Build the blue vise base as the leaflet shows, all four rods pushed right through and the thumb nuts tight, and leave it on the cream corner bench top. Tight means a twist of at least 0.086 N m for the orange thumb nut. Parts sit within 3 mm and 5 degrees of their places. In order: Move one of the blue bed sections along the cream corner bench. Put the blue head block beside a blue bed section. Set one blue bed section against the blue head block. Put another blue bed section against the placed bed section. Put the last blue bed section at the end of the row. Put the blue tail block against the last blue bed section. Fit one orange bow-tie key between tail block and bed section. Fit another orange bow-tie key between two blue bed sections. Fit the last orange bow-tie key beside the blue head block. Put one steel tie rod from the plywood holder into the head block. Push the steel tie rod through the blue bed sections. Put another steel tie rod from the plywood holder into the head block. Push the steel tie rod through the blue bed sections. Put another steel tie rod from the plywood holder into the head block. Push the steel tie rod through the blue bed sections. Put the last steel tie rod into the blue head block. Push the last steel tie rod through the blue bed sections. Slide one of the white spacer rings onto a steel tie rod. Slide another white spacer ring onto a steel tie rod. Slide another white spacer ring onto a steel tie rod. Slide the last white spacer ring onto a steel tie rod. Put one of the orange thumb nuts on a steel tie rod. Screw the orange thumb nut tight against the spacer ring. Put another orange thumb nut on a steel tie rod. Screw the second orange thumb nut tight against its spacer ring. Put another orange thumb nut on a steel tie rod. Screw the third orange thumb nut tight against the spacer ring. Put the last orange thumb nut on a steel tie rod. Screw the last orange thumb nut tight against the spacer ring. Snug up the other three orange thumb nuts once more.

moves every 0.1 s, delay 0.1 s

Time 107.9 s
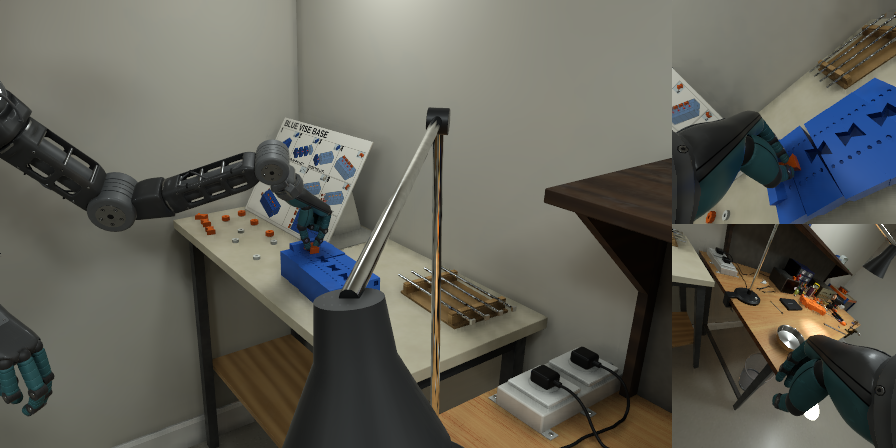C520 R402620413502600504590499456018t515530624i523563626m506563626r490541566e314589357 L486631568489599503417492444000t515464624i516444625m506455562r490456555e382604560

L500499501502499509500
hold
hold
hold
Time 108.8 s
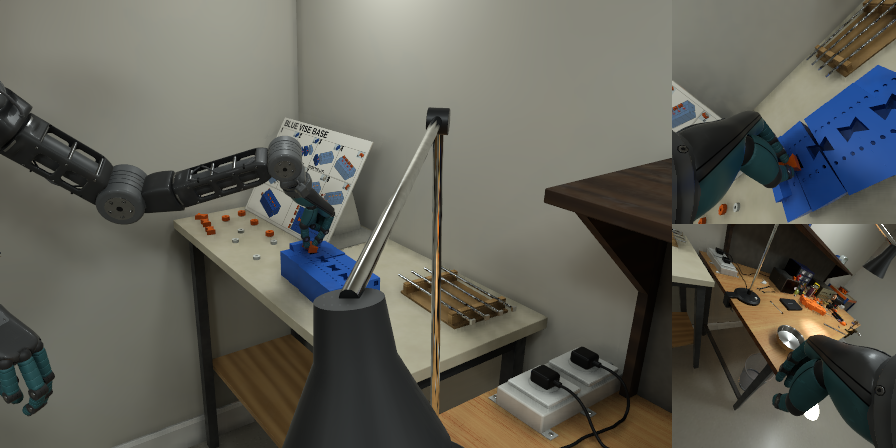C520 R402620413502600504590500456018t515530624i523563626m506563626r490541566e314589357 L486631569478597504419484443000t515464624i516444625m506455562r490456555e388599558

hold
L501501500499500500500
L502500500
L503500500
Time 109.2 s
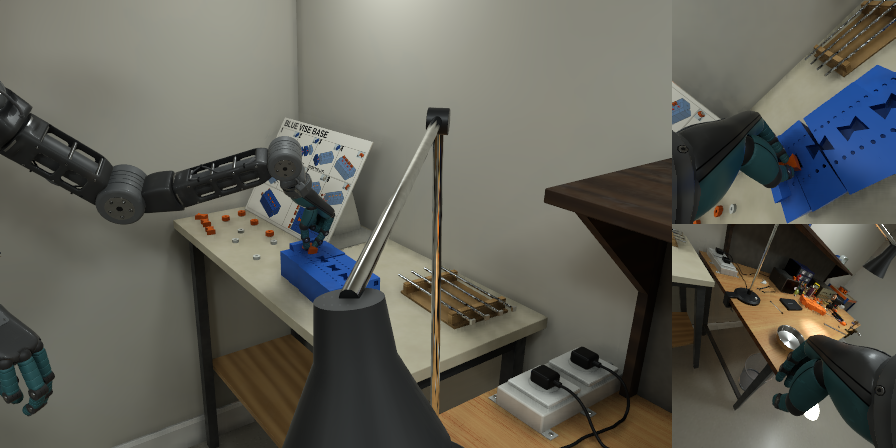C520 R402620413502600504590500456018t515530624i523563626m506563626r490541566e314589357 L486632569478597502419482444000t515464624i516444625m506455562r490456555e388599558

L503500500
L502500500
L500500499503500497500
L499500498507500493500
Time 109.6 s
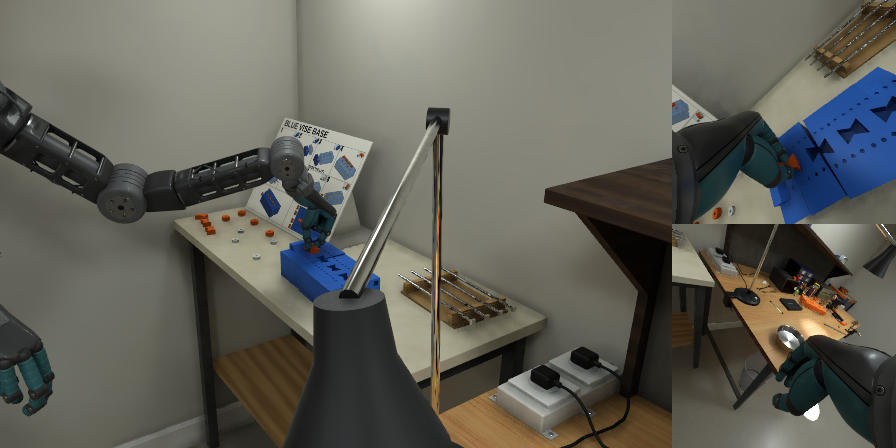C520 R402620413502600504590500456018t515530624i523563626m506563626r490541566e314589357 L487632569478597502419482444000t515464624i516444625m506455562r490456555e388598558

L497501497509499491500
L497501498508499492500
L499500499505500495500
L500500501
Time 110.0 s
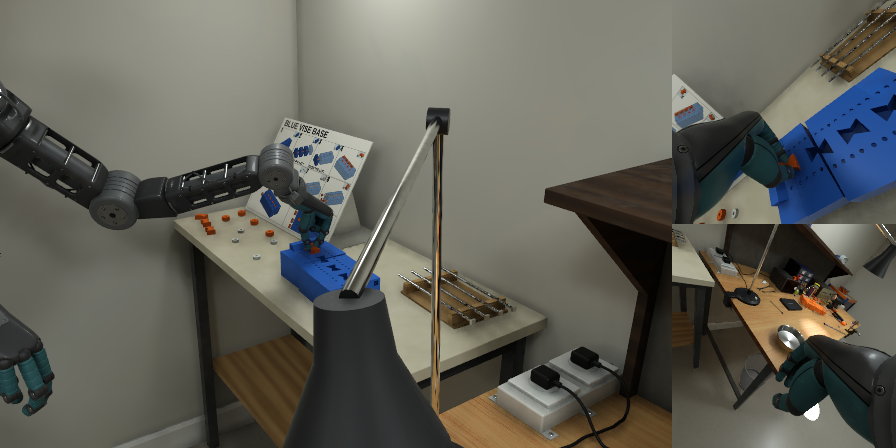C520 R401620413502600504590500456018t515530624i523563626m506563626r490541566e314589357 L487632568489599512418498443000t515464624i516444625m506455562r490456555e383603559

L500500502
L500500503
L500500503500499500500
hold
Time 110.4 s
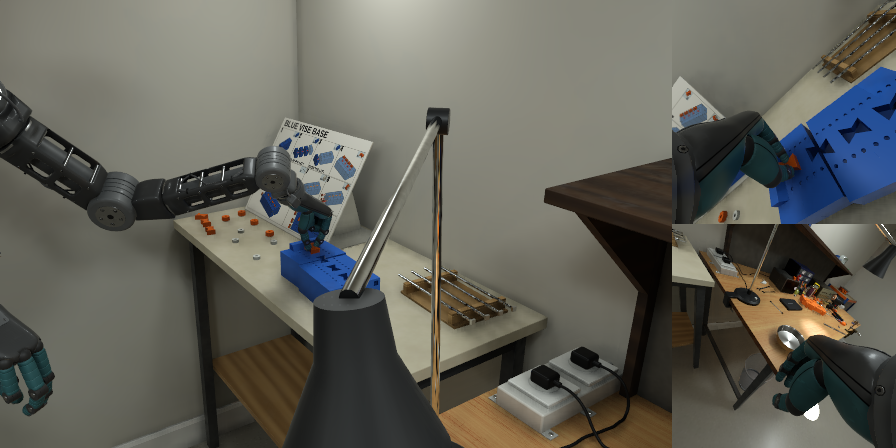C520 R402620413502600504590500456018t515530624i523563626m506563626r490541566e314589357 L487632569490599514418500443000t515464624i516444625m506455562r490456555e382603560

L500500501499500498500
L499501501498500496500
L498501501498500494500
L498501500498500495500
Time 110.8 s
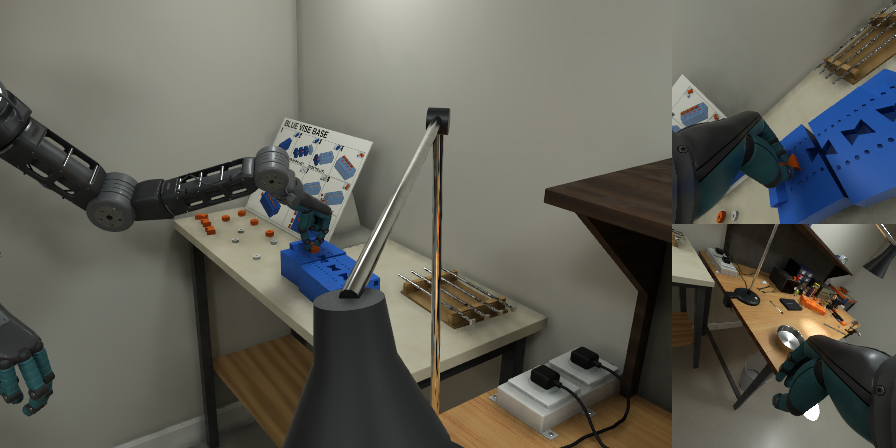C520 R402620413502600504590500456018t515530624i523563626m506563626r490541566e314589357 L487632570493599512418501442000t515464624i516444625m506455562r490456555e381604560

L498501500499500497500
hold
L499500499
L499500499
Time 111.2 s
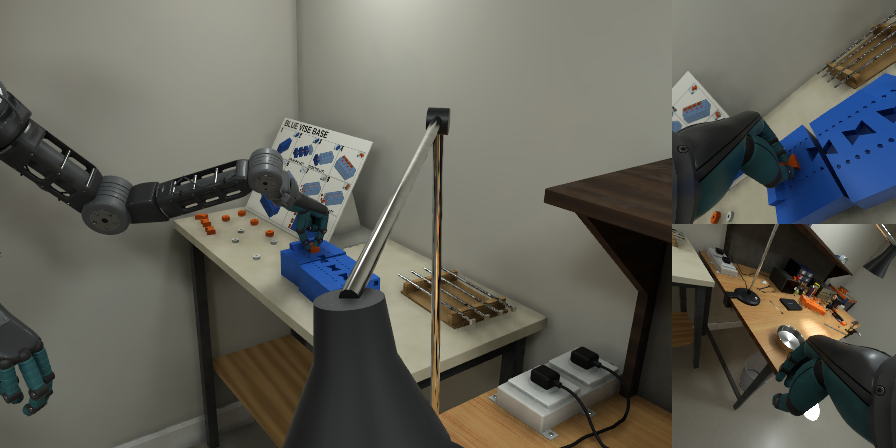C520 R402620413502600504590500456018t515530624i523563626m506563626r490541566e314589357 L486633570498599511419505442000t516464624i516444625m506455562r490456555e378606561

L498500499
hold
L499501499
L499501499
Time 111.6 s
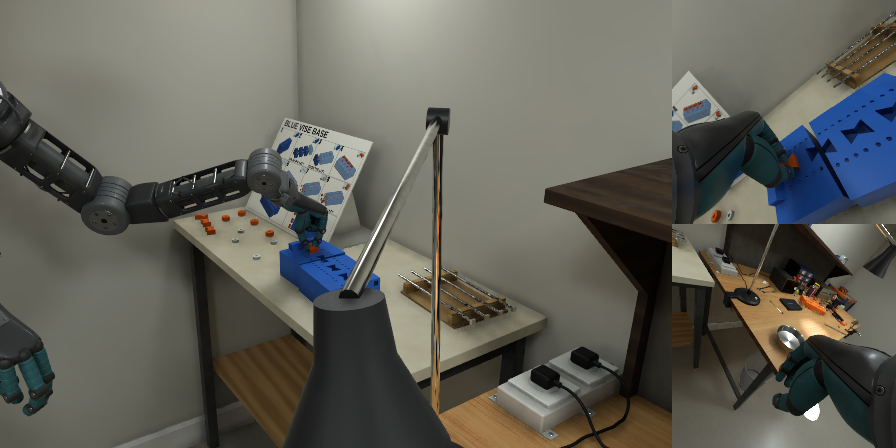C520 R402620413502600504590500456018t515530624i523563626m506563626r490541566e314589357 L486633569498599511419505442000t516464624i516444625m506455562r490456555e378606561

L499500499
L499500499t503478491i504521490
L500500500498500501500
L500501501496500502500
